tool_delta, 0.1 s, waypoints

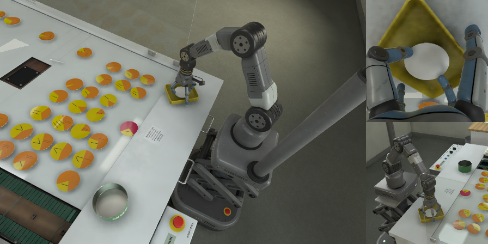R 124 776 736, 1 100 0, -95 1 -32, 62, tips 0 -38 118, 78 0 121, 0 38 118, -76 0 122. Camera 803, 14 81 57, 99 -17 0

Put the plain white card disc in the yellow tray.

R500500506500500498485t500510497i501500500m500485496r500500500
